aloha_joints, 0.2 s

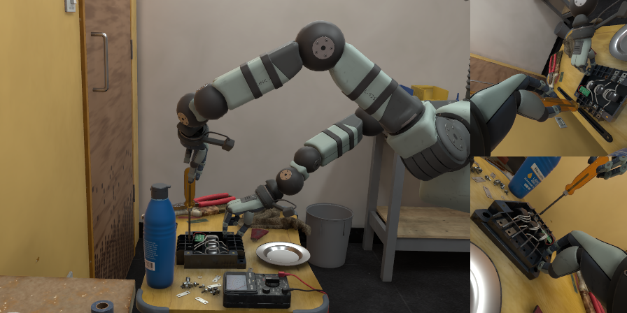R joints 89 -19 61 61 18 21 -58, 523 266 31, 22 22 -95, 64 70 31, 7, tips 13 25 104, 13 51 106, 6 38 53, -9 36 46. L joints 143 27 -29 81 -50 -35 -65, 538 388 208, 18 8 -98, -52 85 -3, 16, tips 12 -25 104, 20 -50 105, 5 -56 105, -9 -36 47. Torso joints 548. Camera -259 1230 566, 61 -75 -26, -77 -63 3
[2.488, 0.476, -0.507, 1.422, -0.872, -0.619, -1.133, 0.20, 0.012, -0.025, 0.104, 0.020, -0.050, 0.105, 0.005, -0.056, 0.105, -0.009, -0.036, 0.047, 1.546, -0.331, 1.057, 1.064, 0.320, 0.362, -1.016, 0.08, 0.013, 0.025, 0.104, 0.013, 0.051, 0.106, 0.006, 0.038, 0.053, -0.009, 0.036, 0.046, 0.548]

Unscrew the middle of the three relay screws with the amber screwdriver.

[2.485, 0.477, -0.506, 1.420, -0.869, -0.618, -1.129, 0.01, 0.012, -0.042, 0.098, 0.019, -0.046, 0.104, 0.005, -0.042, 0.099, -0.009, -0.036, 0.047, 1.539, -0.333, 1.052, 1.060, 0.315, 0.363, -1.019, 0.00, 0.017, 0.045, 0.097, 0.018, 0.026, 0.094, 0.005, 0.038, 0.053, -0.009, 0.036, 0.046, 0.548]
